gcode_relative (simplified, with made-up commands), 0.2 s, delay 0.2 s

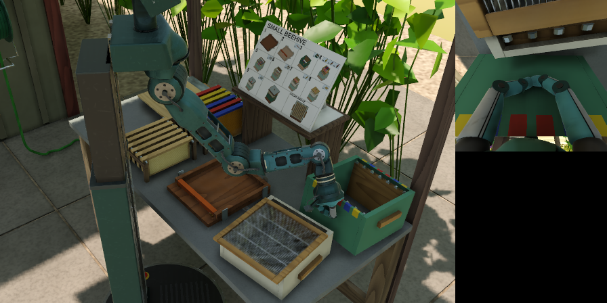R 595 -130 125, 22 14 -97, -4 99 13, 15, tips 0 -4 150, 6 4 152, -32 18 152. Base. Camera 72 -1353 1360, 11 79 -61, 99 -13 1

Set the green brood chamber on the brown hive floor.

G91 G1 X-2.2 Y-1.4 Z6.9 A-0.1 B-0.4 C0.0 S30.4
